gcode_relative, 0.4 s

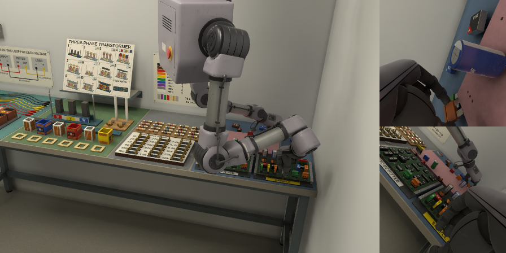R 331 -170 115, 4 9 -100, 23 97 10, 22, tips 15 29 124, 22 66 125, 5 66 125, -11 40 66, -27 37 59. L 594 318 13, 48 39 -78, -79 58 -20, 13, tips 15 -26 124, 22 -64 126, 5 -44 67, -12 -41 59, -27 -38 54. Base. Camera -386 -1199 844, 28 86 -42, 95 -30 3

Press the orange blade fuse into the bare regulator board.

T1 G91 G1 X10.9 Y10.1 Z21.9 A6.2 B-1.0 C-1.7 S19.1
T1 M100 (thumb) -0.2 -5.2 1.8
T1 M100 (index) -0.4 0.6 1.0
T1 M100 (middle) 0.0 0.6 1.0
T1 M100 (ring) 0.0 0.0 1.1
T2 G91 G1 X-3.5 Y-10.7 Z57.7 A-4.4 B1.0 C0.7 S0.0
T2 M100 (thumb) -0.6 -1.3 -0.2
T2 M100 (index) 0.0 0.9 -0.4
T2 M100 (ring) -0.1 -1.0 -1.2
